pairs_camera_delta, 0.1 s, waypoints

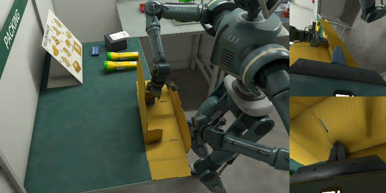R 33 27 1335, -22 72 66, -5 67 -74, 2. L 194 114 1152, -33 -19 93, 20 94 26, 0. Base. Camera 1737, -1 -74 -67

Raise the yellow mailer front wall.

R: position x=+2 y=+10 z=+12 rotation rx=-0.1 ry=+1.1 rz=-1.1 grip=-2 | L: position x=+20 y=+14 z=-1 rotation rx=+5.9 ry=-5.7 rz=-1.3 grip=+1 | base forward=+0 left=+0 turn_left=+0.0
